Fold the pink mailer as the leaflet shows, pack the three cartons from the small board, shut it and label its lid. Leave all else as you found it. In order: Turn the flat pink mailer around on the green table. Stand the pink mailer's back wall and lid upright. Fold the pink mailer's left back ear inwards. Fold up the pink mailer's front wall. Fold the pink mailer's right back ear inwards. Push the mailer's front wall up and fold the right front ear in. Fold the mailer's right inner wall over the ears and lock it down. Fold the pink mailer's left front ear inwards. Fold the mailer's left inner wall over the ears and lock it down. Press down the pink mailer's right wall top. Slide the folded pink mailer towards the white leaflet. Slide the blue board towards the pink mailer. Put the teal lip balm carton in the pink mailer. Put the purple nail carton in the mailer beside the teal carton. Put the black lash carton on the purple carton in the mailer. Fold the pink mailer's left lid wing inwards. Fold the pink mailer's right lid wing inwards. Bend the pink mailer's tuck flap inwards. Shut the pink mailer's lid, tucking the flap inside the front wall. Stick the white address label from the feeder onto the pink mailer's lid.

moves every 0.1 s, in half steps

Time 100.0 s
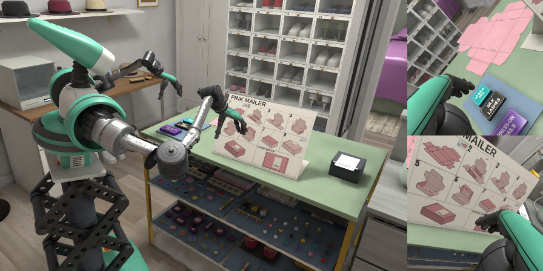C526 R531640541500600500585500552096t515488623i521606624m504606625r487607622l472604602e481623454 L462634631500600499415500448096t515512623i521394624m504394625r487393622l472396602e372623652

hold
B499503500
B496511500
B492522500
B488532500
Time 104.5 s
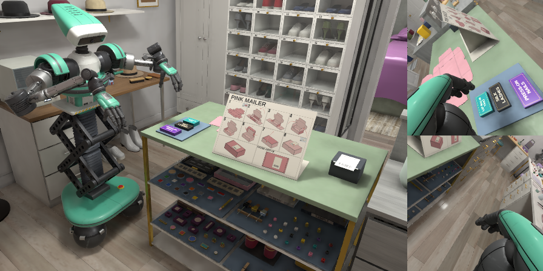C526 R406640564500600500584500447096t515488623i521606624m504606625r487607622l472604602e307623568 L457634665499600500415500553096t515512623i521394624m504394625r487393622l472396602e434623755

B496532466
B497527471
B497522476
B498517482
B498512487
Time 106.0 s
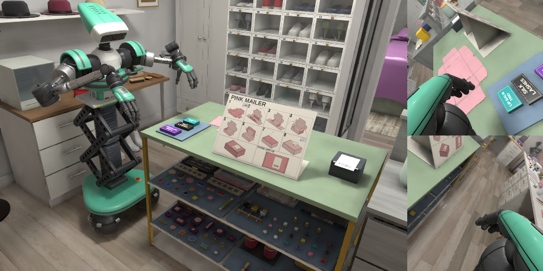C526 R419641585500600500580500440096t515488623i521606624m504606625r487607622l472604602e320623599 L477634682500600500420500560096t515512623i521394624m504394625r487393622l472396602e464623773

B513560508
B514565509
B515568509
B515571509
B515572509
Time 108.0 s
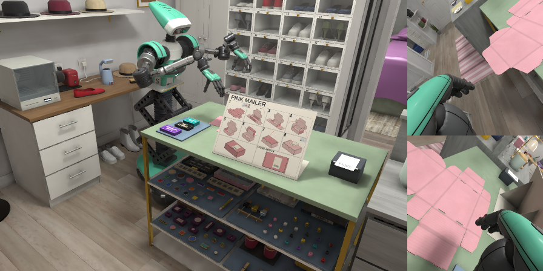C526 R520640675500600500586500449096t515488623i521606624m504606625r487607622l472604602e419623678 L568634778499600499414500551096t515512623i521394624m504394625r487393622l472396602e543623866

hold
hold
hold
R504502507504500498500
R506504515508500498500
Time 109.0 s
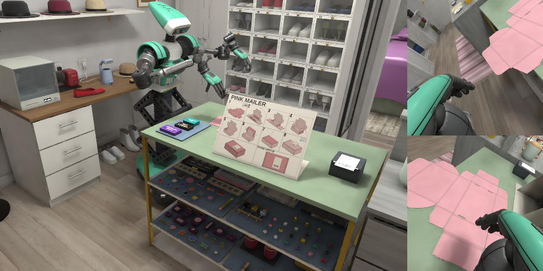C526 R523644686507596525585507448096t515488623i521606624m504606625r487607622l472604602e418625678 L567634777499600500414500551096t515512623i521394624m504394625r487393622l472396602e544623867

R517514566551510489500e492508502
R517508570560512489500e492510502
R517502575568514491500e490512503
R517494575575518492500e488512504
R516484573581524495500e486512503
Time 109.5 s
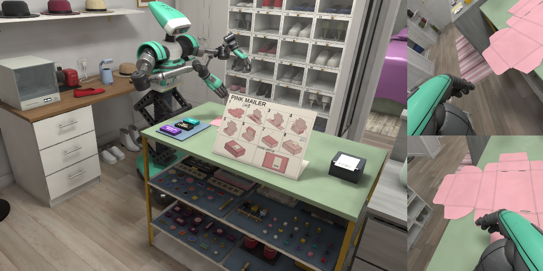C526 R528644707520566572579532448096t515488623i521606624m504606625r487607622l472604602e416627679 L567634777499600500414500551096t515512623i521394624m504394625r487393622l472396602e543623867

R515476567590528500500e484514504
R516468557598530505500e487516505
R518460543604534508500e483516507
R519458524609538515500e480516506
R522458502617540520500e480514506
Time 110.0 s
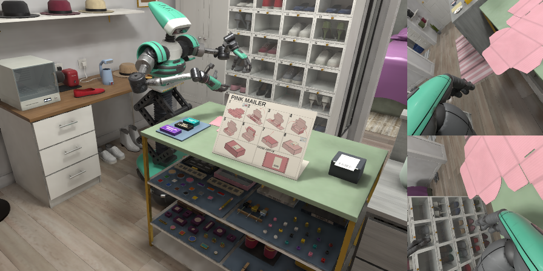C526 R533632719545490589562576478096t515488623i521606624m504606625r487607622l472604602e412631680 L567634777499600500414500551096t515512623i521394624m504394625r487393622l472396602e544623867

R524466481621542524500e480514506
R526474459623542528500e481514508
R526484443622542530500e486514507
R529488430620542527500e491512505
R530490428614540523500e501510502
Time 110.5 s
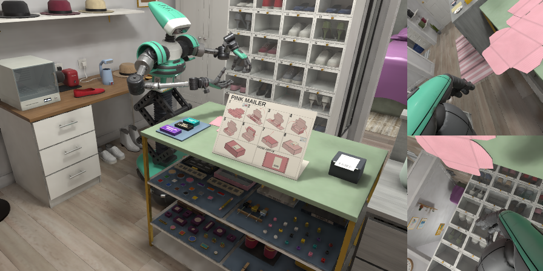C526 R542624704578441520545575548096t515488623i521606624m504606625r487607622l472604602e408634681 L567634777499600500414500551096t515512623i521394624m504394625r487393622l472396602e543623867

R534492428606538521500e512508501
R535498434599536520500e519506501
R533510442595534522500
R526522450590532525500e523500497
R518524457582528527500e520496496
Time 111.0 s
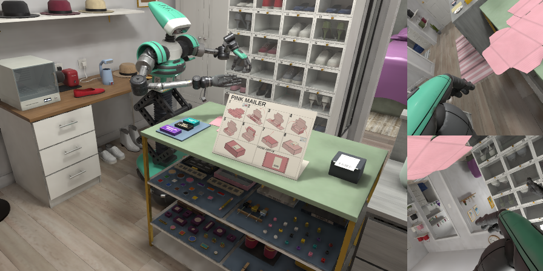C526 R551628685584473453554528580096t515488623i521606624m504606625r487607622l472604602e413635681 L567634777499600500414500551096t515512623i521394624m504394625r487393622l472396602e543623867

R507514462573524527500e516492496
R498496467564520523500e511486494
R490484472558516519500e506484494
R486474478553512519500e503482494
R483474489551506520500e502482495
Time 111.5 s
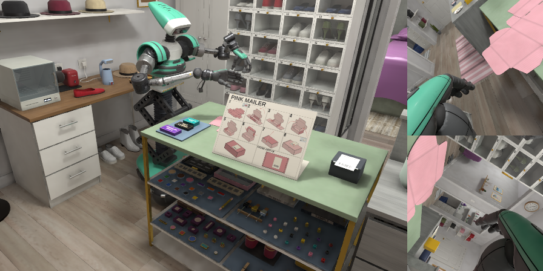C526 R549627677576521439563496577096t515488623i521606624m504606625r487607622l472604602e415632680 L567634777500600500414500551096t515512623i521394624m504394625r487393622l472396602e544623866

R476486501555504527500e504486495
R467508511558506537500e508494498
R460530519554508546500e513502500
R455544522547508550500e517508502
R450546522540510549500e515510503
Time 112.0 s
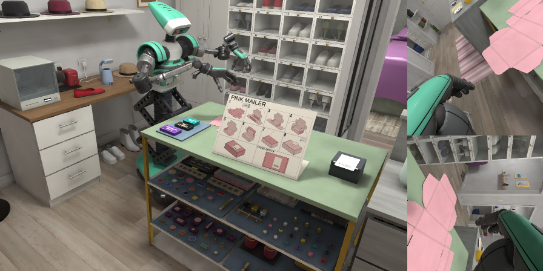C526 R539635681555571456571488569096t515488623i521606624m504606625r487607622l472604602e418631680 L567634777499600500414500551096t515512623i521394624m504394625r487393622l472396602e544623867

R447544524536510547500e514512504
R445538525532510544500e514512504
R442530524528508544500e515512503
R444524523524506542500e515510503
R445520520522506538500e514510504
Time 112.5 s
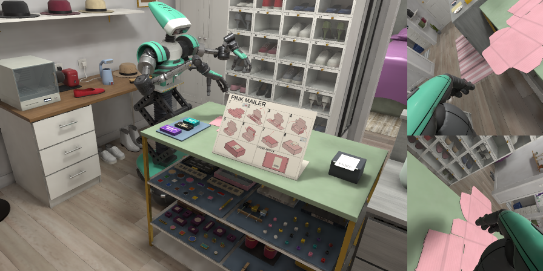C526 R523644688520594474578500562096t515488623i521606624m504606625r487607622l472604602e421634681 L567634777499600500414500551096t515512623i521394624m504394625r487393622l472396602e544623867

R447514519519504535500e512510505
R450510517517504532500e511508503
R456506514513504529500e511506503
R461504512510502524500e510506502
R468500508509502520500e508504503
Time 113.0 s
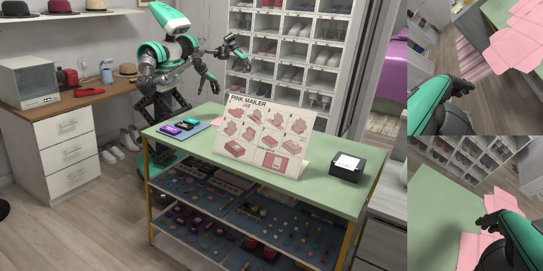C526 R510647692495599486578512561096t515488623i521606624m504606625r487607622l472604602e422636682 L567634777499600500414500551096t515512623i521394624m504394625r487393622l472396602e544623867

R472502508507502517500e508504503
R480498504505500513500e505502502
R484500504503500510500e504502500
hold
hold
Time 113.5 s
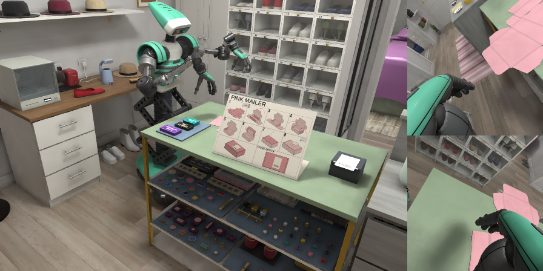C526 R505647693486598489577517561096t515488623i521606624m504606625r487607622l472604602e423637682 L567634777499600500414500551096t515512623i521394624m504394625r487393622l472396602e544623867

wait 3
R501498502
hold
hold
R498500501
hold
R492504489498496501500 L503504494496502497500t500497501i500503501m500504500r500504500l500503502
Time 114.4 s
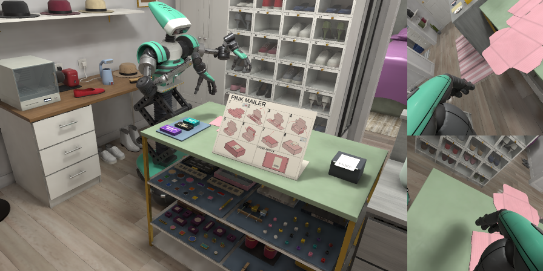C526 R505647693486598489577517561096t515488623i521606624m504606625r487607622l472604602e424637682 L567634777499600500414500551096t515512623i521394624m504394625r487393622l472396602e544623866

R473514453494488506500 L511516474491512491500t500491501i500509501m500509500r500510500l500507504
R455528424490480512500 L519530454484520486500t500488501i500511501m500512500r500512500l500509505
R453540419489478513500 L523538445479524482500t500488500i500512500m500512500r500512500l501509504
R459550431489476513500 L524540447479526482500t500489500i500511500m500512500r500512500l501510504
R471554450487476514500 L522542452479526482500t500498500i500501500m500501500r500506500l500505502
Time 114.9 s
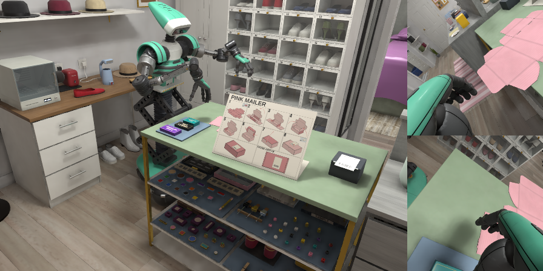C526 R496655677481596479565528571096t515488623i521606624m504606625r487607622l472604602e418635681 L572641766510598486424517563073t515497624i521410625m504409625r488409622l473407608e542629868

R479562468488478511500 L522544457478524480500t500486500i500507500m500504500r500506500l500506501
R489578483492488506500 L521544459478524480500t500496500i500503500m500503500r500502500
R494586492 L520544460478526480500t500496500m500505500r500503500
R495580496 L516546462477526483500t500496500i500502500m500502500r500501500
R494562494 L515548465477526483500t501484498i500508499m500504499
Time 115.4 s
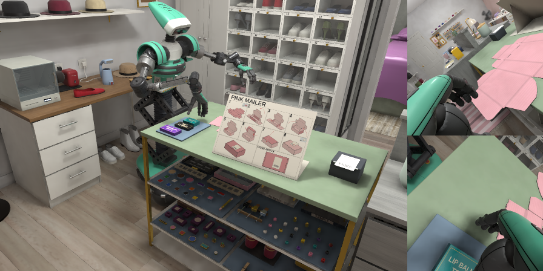C526 R493674672478593471556536575096t515488623i521606624m504606625r487607622l472604602e414639682 L577652755520591465445540573060t515489625i521415626m504414625r488415622l474417611e538636871

R494540492 L515550469478524480500t500502500i500501500m500501500l500500499
R491522491 L515550472478524480500t500506500m500501500l499496499
R485512485 L512550476477524483500
R480510475 L513550477475518482500l499495499
R475510466 L512554480471510484500l499496499
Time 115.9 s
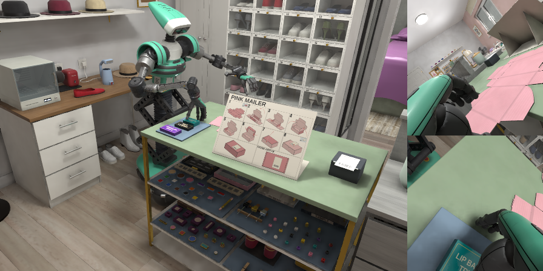C526 R492679670480594472557534575096t515488623i521606624m504609624r487607622l472604602e411639683 L581663748524580445467560573059t515490624i521416626m504416625r488415622l473415610e535643871

R471510463m500496502 L507558483467504486500
R467510459m500495502 L504560486466500486500
R463510456m500494503 L505562488465498485500l499498499
R462510454m500493503 L509560486465498485500
R467510459i500498501 L509558482466500486500
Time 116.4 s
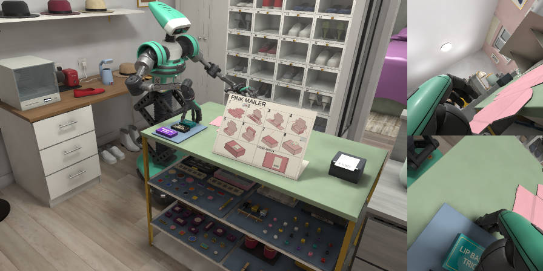C526 R484679659481594473557533575096t515488623i521607624m504609625r487607622l472604602e406636682 L583678743533554422480584550060t515491624i521416626m504416625r488415622l472413610e525660865

R473510467497500506500m500493502 L511554474466500486500l500498499
R484504479 L509544470470500486500l500498499
R497486495 L505524479483500493500
R506460508m500495502 Ll499498499
R509424513m500498501 Ll499498499
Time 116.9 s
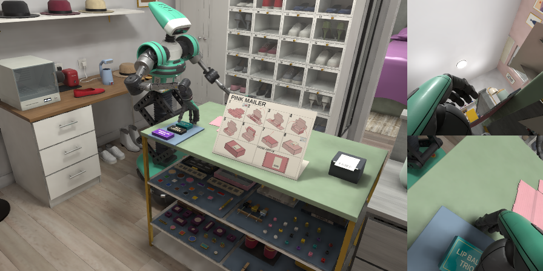C526 R482676656479594472556535575096t515488623i521605624m504602627r487607622l472604602e406634682 L585687738536535413487594532060t515491624i521416626m504416625r488415622l473416611e522666852

R507414512i500501500m500503499 L499498503l499497499
R503444505m500504498
R501482502
Rm500502499
hold
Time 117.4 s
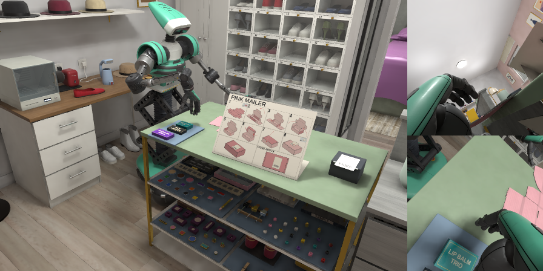C526 R482664657479593471556536575096t515488623i521605625m504606625r487607622l472604602e408632681 L585687738536535413487594532060t515491624i521416626m504416625r488415622l473417611e522666852

hold
hold
L501498502
L501498502
hold
hold
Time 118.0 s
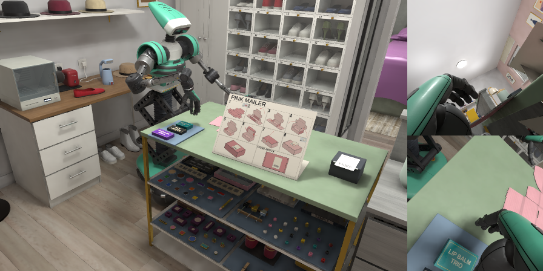C526 R482664657478593471556536575096t515488623i521604625m504606625r487607622l472604602e408632681 L585686738536535413487594532060t515491624i521416626m504416625r488415622l473417611e522666853

L506498481t500499500m500501500r500501500l499494498
L512498462t500495500i500504500m500505500r500505500l499497498
L514498454l499498499
L513502459500498500500t500495500i500505500m500505500r500505500l499499499
L512500467t500496500i500505500m500505500r500505500l499497498
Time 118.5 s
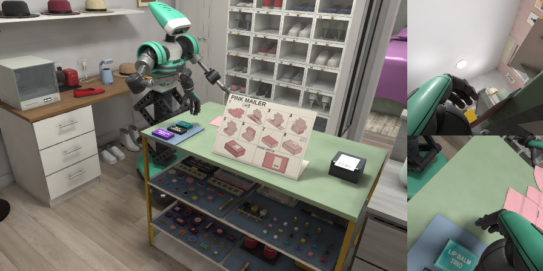C526 R482664657478593471556536575096t515488623i521604625m504606625r487607622l472604602e408632681 L588686729536534413487594532050t515486624i521420626m504421625r488420622l473418611e524665843

L510500472t500496500i500505500m500505500r500505500l499497498
L508498477t499496500i500505500m500505500r500505500l499493498
L506498481t499496500i500506500m500505500r500505500l499492498
L503498489t500496500i500506500m500505500r500505500
Lt500496500i500506500m500505500r500505500
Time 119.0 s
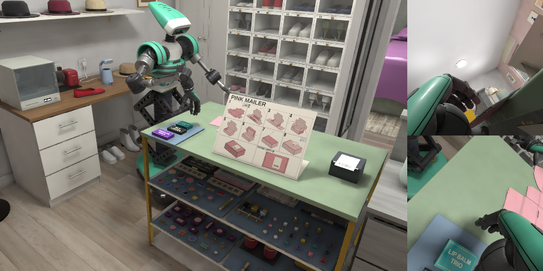C526 R482664657478593471556536575096t515488623i521604625m504606625r487607622l472604602e408632681 L590686724536535414487594532036t515480624i521429626m504429625r488428622l472411609e525663836

L501500502t500496500i500506500m500505500r500505500
Lt500496500i500506500m500505500r500505500
Lt500496500i500506500m500505500r500505500
Lt500496500i500506500m500505500r500505500
Lt500496500i500506500m500505500r500505500
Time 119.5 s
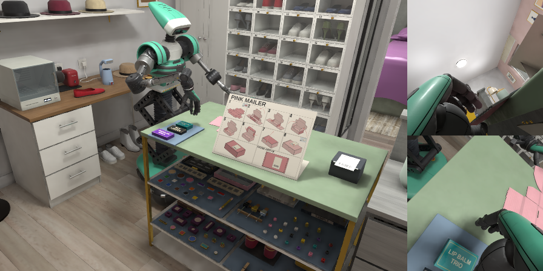C526 R482664657478593471556536575096t515488623i521604625m504606625r487607622l472604602e408632681 L590686725537535414487594532023t515475625i521437626m504436625r488435622l472410609e525663836

Lt500496500i500506500m500505500r500505500
Lt500495500i500506500m500505500r500505500
Lt500495500i500507500m500505500r500505500
Lt500496500i500507500m500505500r500505500
Lt500495500m500505500r500505500
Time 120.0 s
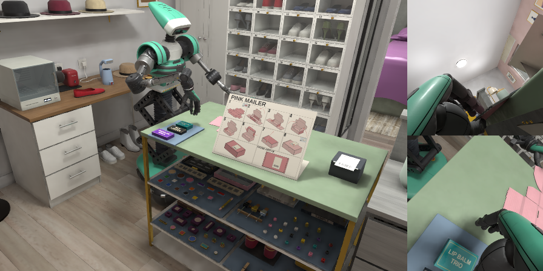C526 R482664657478593471556536575096t515488623i521604625m504606625r487607622l472604602e408632681 L590686725537535414487594532007t515468625i521447626m504444625r488443622l472410609e525663836

L504498512500502500500t500495500m500505500r500505500
L509494522t500499500i500503499m500502500r500506500
L510494531499504498500t501488495i499509496m500502498r500507500
R505498504 L504496538500504500500t503475489i498516493m500505496l501501500
R534496521503502496500 L500498547500504500500t504466482i498519490m500507495
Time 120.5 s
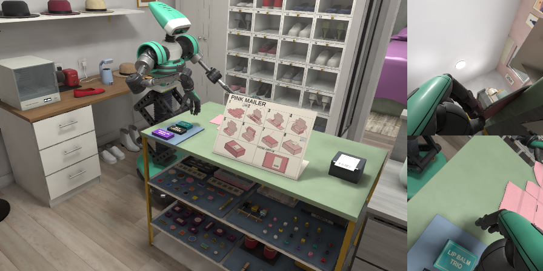C526 R483664658479593472556536575096t515488623i521604625m504606625r487607622l472604602e409632681 L591685732534535413488594532000t516464624i524451625m504450623r488451623l472411609e526663841

R568494539506506494500 L495500555500506500500t504468484r501506497l500502500
R585494550508508494500 L491500564500506500500t502467484i494519491m501504499r501507496l500502501
R588496551508506494500 L486502568500506500500t503468484m501505498l500502501
R585498550507506492500 L482500568500506500500i497520490r501506497
R585498550507506492500 L478498566m500504498l501500500
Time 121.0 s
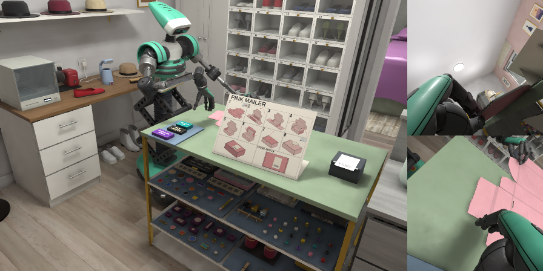C526 R505663671483596479562527573096t515488623i521604625m504606625r487607622l472604602e425638682 L587686748530534411490594533000t516464624i521451625m505451623r487452621l472413610e525662858

R585500550507508492500 L476498562500504500500
R585504550507508492500 L473500560500504500500
R585508550507506492500 L471500561500504500500
R585510550507506492500 L469500562500504500500
R585514550507506492500 L470500559500504500500
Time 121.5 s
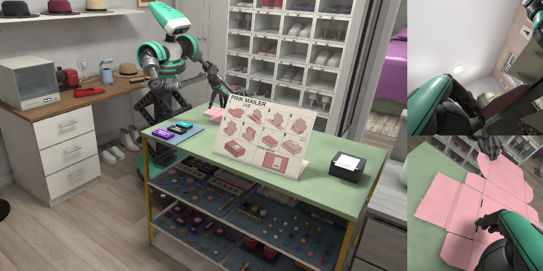C526 R525665683487598486568519571096t515488623i521604625m504606625r487607622l472604602e441641687 L581685762528534411491594533000t516464624i522451625m504451623r487453621l472412610e521659874

R583518549507508492500 L470500554500506500500
R583520549507508492500 L472500549
R578520545507506492500 L475500543501504502500
R552512529 L478498535
L480500526
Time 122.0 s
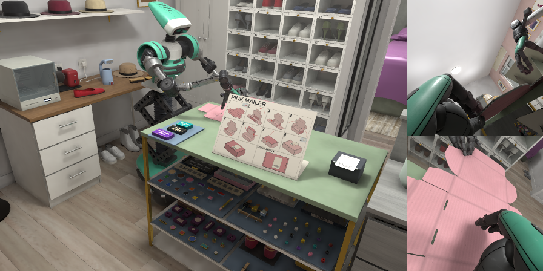C526 R545669695491599493572511568096t515488623i521604625m504606625r487607622l472604602e455641695 L573685775526535410491594534000t516464624i522451625m504451623r487453621l472412610e517655885

L487500514500502500500
R496500497 L494498506
hold
hold
hold
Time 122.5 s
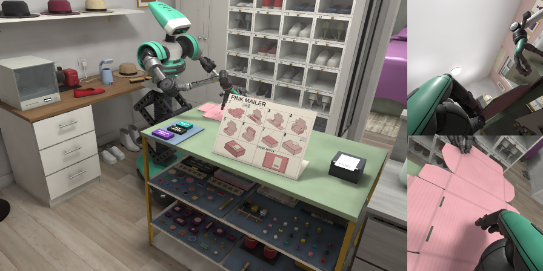C526 R545669695492599493572511568096t515488623i521604625m504606625r487607622l472604602e455641695 L572685777525534410491594533000t516464624i522451625m504451623r487453621l472412610e516654887

hold
L499500498
hold
hold
hold
R520530478 Lt501483493i498511495m500502499r501502499l500499500
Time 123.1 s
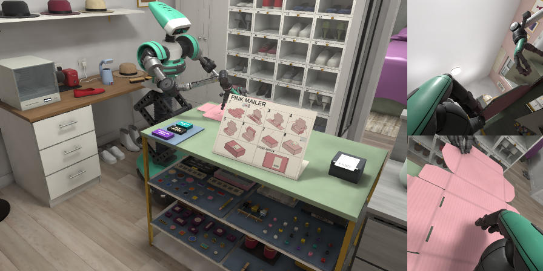C526 R545669695492599493572511568096t515488623i521604625m504606625r487607622l472604602e455641695 L572685776525534410491594533000t516464624i522451625m504451623r487453621l472412610e517654887

R538560460 Lt500499500i500501500m500501500r500501500l501500500
R532566467 Lt500501500i500499500m500499500r500499500l500499500
R517554484499500498500 L500500504t500501500i501498500m500498500r500498500l500498499
R504540495 L492500524503500501500t500501499i500496500m500497500r500497500l500497499
R500530500 L486502546505500502500t500501499i500495500m500496500r500496500l500497499
